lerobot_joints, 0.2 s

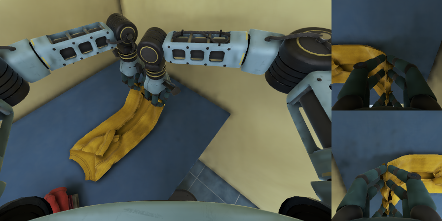R joints 97 9 -99 85 96 -84 -63, 459 27 110, 2 -2 -100, -74 67 -3, 0, tips 19 -7 131, 19 9 131, -19 6 131, -19 -12 132. L joints 91 29 -92 82 -90 87 11, 540 118 109, 3 -2 -100, 75 -66 3, 0, tips 18 7 132, 19 -9 132, -19 -9 131, -19 8 130. Torso joints 648. Base. Head 0 56. Camera 125 1 536, 56 0 -83, 0 -100 0
{"right_j1.pos": 96.9, "right_j2.pos": 9.4, "right_j3.pos": -98.9, "right_j4.pos": 85.2, "right_j5.pos": 95.6, "right_j6.pos": -83.6, "right_j7.pos": -63.1, "right_grip.pos": 0, "right_thumb_x.pos": 18.5, "right_thumb_y.pos": -6.8, "right_thumb_z.pos": 131.5, "right_index_x.pos": 18.6, "right_index_y.pos": 9.1, "right_index_z.pos": 131.2, "right_middle_x.pos": -18.6, "right_middle_y.pos": 5.6, "right_middle_z.pos": 131.0, "right_ring_x.pos": -18.6, "right_ring_y.pos": -11.6, "right_ring_z.pos": 131.5, "left_j1.pos": 90.7, "left_j2.pos": 29.4, "left_j3.pos": -91.9, "left_j4.pos": 82.0, "left_j5.pos": -90.0, "left_j6.pos": 86.5, "left_j7.pos": 11.2, "left_grip.pos": 0, "left_thumb_x.pos": 18.4, "left_thumb_y.pos": 6.6, "left_thumb_z.pos": 132.0, "left_index_x.pos": 18.6, "left_index_y.pos": -9.4, "left_index_z.pos": 132.5, "left_middle_x.pos": -18.6, "left_middle_y.pos": -9.3, "left_middle_z.pos": 130.6, "left_ring_x.pos": -18.6, "left_ring_y.pos": 8.4, "left_ring_z.pos": 130.3, "t1.pos": 648.3, "forward.pos": 0.0, "left.pos": 0.0, "turn_left.pos": 0.0, "pan.pos": 0.0, "tilt.pos": 56.1}

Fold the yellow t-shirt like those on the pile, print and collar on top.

{"right_j1.pos": 99.0, "right_j2.pos": 7.2, "right_j3.pos": -97.1, "right_j4.pos": 86.3, "right_j5.pos": 97.0, "right_j6.pos": -85.9, "right_j7.pos": -59.8, "right_grip.pos": 0, "right_thumb_x.pos": 18.6, "right_thumb_y.pos": 22.2, "right_thumb_z.pos": 111.6, "right_index_x.pos": 18.6, "right_index_y.pos": -31.2, "right_index_z.pos": 99.6, "right_middle_x.pos": -18.6, "right_middle_y.pos": -32.0, "right_middle_z.pos": 100.2, "right_ring_x.pos": -18.6, "right_ring_y.pos": 29.6, "right_ring_z.pos": 100.6, "left_j1.pos": 92.5, "left_j2.pos": 34.9, "left_j3.pos": -90.7, "left_j4.pos": 89.1, "left_j5.pos": -88.9, "left_j6.pos": 88.2, "left_j7.pos": 12.8, "left_grip.pos": 0, "left_thumb_x.pos": 18.3, "left_thumb_y.pos": -23.9, "left_thumb_z.pos": 111.3, "left_index_x.pos": 18.6, "left_index_y.pos": 33.4, "left_index_z.pos": 98.5, "left_middle_x.pos": -18.6, "left_middle_y.pos": 29.6, "left_middle_z.pos": 101.4, "left_ring_x.pos": -18.6, "left_ring_y.pos": -29.7, "left_ring_z.pos": 100.7, "t1.pos": 648.3, "forward.pos": 0.0, "left.pos": 0.0, "turn_left.pos": 0.0, "pan.pos": 0.0, "tilt.pos": 56.1}
